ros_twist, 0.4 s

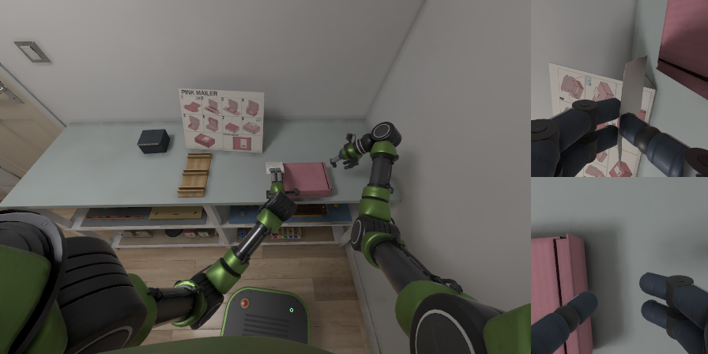R 690 -258 912, 24 5 -97, 18 -98 0, 31, tips 0 -25 146, 12 23 147, -12 24 147. L 598 28 929, 97 16 -16, -16 -2 -99, 0, tips 0 7 144, 12 -6 146, -12 -5 146. Base. Head 7 54. Camera 106 8 1586, 58 7 -81, 12 -99 0

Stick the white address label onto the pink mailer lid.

right_twist: {linear: {x: 0.000, y: -0.001, z: 0.000}, angular: {x: 0.00, y: 0.00, z: 0.00}}
right_gripper: {position: 0.031}
right_thumb: {thumb_x: 0.000, thumb_y: 0.000, thumb_z: 0.000}
right_index: {index_x: 0.000, index_y: 0.000, index_z: 0.000}
right_middle: {middle_x: 0.000, middle_y: 0.000, middle_z: 0.000}
left_twist: {linear: {x: 0.003, y: -0.217, z: -0.009}, angular: {x: 0.00, y: 0.00, z: 0.00}}
left_gripper: {position: 0.000}
left_thumb: {thumb_x: 0.000, thumb_y: 0.000, thumb_z: 0.000}
left_index: {index_x: 0.000, index_y: 0.000, index_z: 0.000}
left_middle: {middle_x: 0.000, middle_y: 0.000, middle_z: 0.000}
cmd_vel: {linear: {x: 0.000, y: 0.000}, angular: {z: 0.000}}
head: {pan: 0.00, tilt: 0.00}
